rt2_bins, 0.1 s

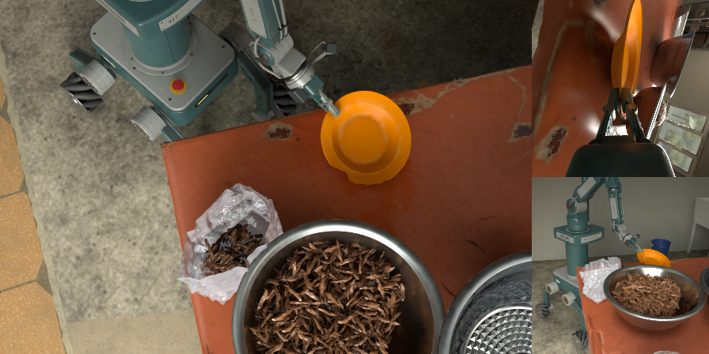R 560 37 91, 85 6 -53, 53 4 85, 3. Camera 786 -439 1373, -18 20 -96, 74 67 0

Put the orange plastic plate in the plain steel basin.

0 130 125 140 127 128 127 255
